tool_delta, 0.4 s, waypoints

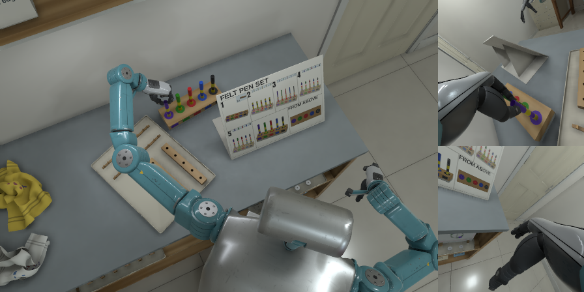R 501 1247 369, 0 100 0, 39 0 92, 96, tips 15 -12 123, 21 106 124, 4 106 125. L -198 1232 681, 9 100 1, -98 9 -19, 3, tips 15 -35 124, 16 -60 125, 7 -45 63. Base. Camera 1384, 0 93 38, 100 0 0

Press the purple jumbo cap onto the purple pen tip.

R500500500 L500500500500500500507t500506500i500494500m500501501
